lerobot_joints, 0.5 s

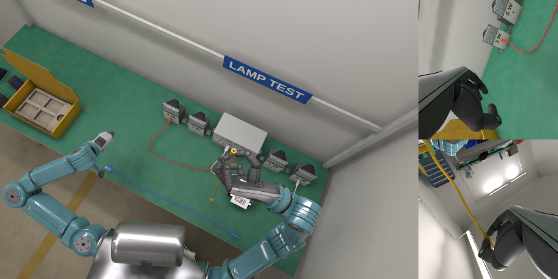R joints 146 32 -35 70 122 -56 -102, 459 -126 722, 71 60 37, -64 77 0, 1, tips 18 35 106, 19 58 107, 7 45 64. L joints 129 79 -74 130 75 -94 22, 506 375 191, 12 42 -90, -96 27 0, 15, tips 17 -26 106, 17 -68 107, 6 -43 74. Torso joints 88. Base. Camera 251 -105 1289, 36 5 -93, 31 -95 6
{"right_j1.pos": 145.8, "right_j2.pos": 32.0, "right_j3.pos": -35.5, "right_j4.pos": 70.4, "right_j5.pos": 122.0, "right_j6.pos": -56.0, "right_j7.pos": -102.2, "right_grip.pos": 1, "right_thumb_x.pos": 17.7, "right_thumb_y.pos": 35.3, "right_thumb_z.pos": 106.1, "right_index_x.pos": 18.7, "right_index_y.pos": 57.7, "right_index_z.pos": 107.4, "right_middle_x.pos": 6.6, "right_middle_y.pos": 44.7, "right_middle_z.pos": 63.9, "left_j1.pos": 128.8, "left_j2.pos": 79.3, "left_j3.pos": -74.0, "left_j4.pos": 130.2, "left_j5.pos": 74.5, "left_j6.pos": -93.7, "left_j7.pos": 22.4, "left_grip.pos": 16, "left_thumb_x.pos": 17.4, "left_thumb_y.pos": -25.7, "left_thumb_z.pos": 106.3, "left_index_x.pos": 17.3, "left_index_y.pos": -68.4, "left_index_z.pos": 107.4, "left_middle_x.pos": 6.2, "left_middle_y.pos": -43.3, "left_middle_z.pos": 73.8, "t1.pos": 88.4, "forward.pos": 0.0, "left.pos": 0.0, "turn_left.pos": 0.0}

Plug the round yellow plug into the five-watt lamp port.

{"right_j1.pos": 144.1, "right_j2.pos": 33.1, "right_j3.pos": -35.2, "right_j4.pos": 73.5, "right_j5.pos": 121.8, "right_j6.pos": -54.8, "right_j7.pos": -101.3, "right_grip.pos": 0, "right_thumb_x.pos": 17.5, "right_thumb_y.pos": 39.2, "right_thumb_z.pos": 104.3, "right_index_x.pos": 19.4, "right_index_y.pos": 53.6, "right_index_z.pos": 105.2, "right_middle_x.pos": 6.6, "right_middle_y.pos": 44.7, "right_middle_z.pos": 64.0, "left_j1.pos": 128.8, "left_j2.pos": 79.3, "left_j3.pos": -74.0, "left_j4.pos": 130.2, "left_j5.pos": 74.5, "left_j6.pos": -93.7, "left_j7.pos": 22.4, "left_grip.pos": 16, "left_thumb_x.pos": 17.3, "left_thumb_y.pos": -25.5, "left_thumb_z.pos": 106.3, "left_index_x.pos": 17.3, "left_index_y.pos": -68.5, "left_index_z.pos": 107.3, "left_middle_x.pos": 6.3, "left_middle_y.pos": -43.3, "left_middle_z.pos": 73.9, "t1.pos": 88.3, "forward.pos": -0.1, "left.pos": -0.1, "turn_left.pos": 0.0}
